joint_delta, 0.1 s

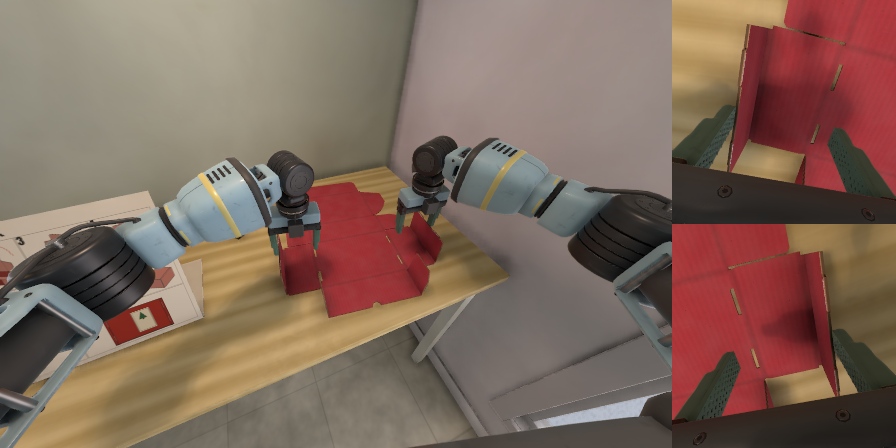R joints 109 34 -84 69 81 -89 26, 628 -274 90, 3 -5 -100, 15 -99 5, 88. L joints 105 10 -78 69 74 -98 65, 580 55 90, 0 7 -100, 15 -99 -7, 88. Torso joints 407. Base. Camera 194 -8 518, 73 -7 -68, -10 -100 0

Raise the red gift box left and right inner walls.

R484511530486545514472510 L484529524533513544500510 B500500500
